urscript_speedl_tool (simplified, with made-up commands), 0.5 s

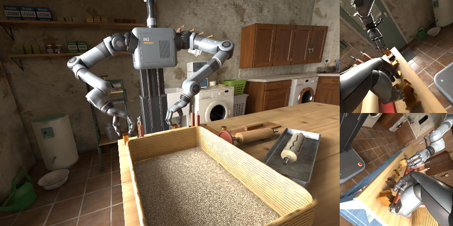R -252 299 738, 12 95 -29, 93 0 38, 33, tips 16 22 123, 26 72 125, 6 71 125, -15 72 121. L 10 300 836, -2 100 0, 95 1 32, 33, tips 17 -22 124, 26 -71 124, 6 -72 124, -15 -72 121. Base. Camera 1163, -2 28 96, 100 6 0

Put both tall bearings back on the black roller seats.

right: speedl(in_tool([0.012, -0.001, 0.039, 0.00, 0.00, 0.00]), a=5)
right: rq_move(166)
right: set_thumb([0.000, 0.000, 0.000])
right: set_index([0.000, 0.000, 0.000])
right: set_middle([0.000, 0.000, 0.000])
right: set_ring([0.000, 0.000, 0.000])
left: speedl(in_tool([-0.001, 0.001, 0.038, 0.00, 0.00, 0.00]), a=5)
left: rq_move(167)
left: set_thumb([0.000, 0.000, 0.000])
left: set_index([0.000, 0.000, 0.000])
left: set_middle([0.000, 0.000, 0.000])
left: set_ring([0.000, 0.000, 0.000])
set_base([0.000, 0.000, 0.000])
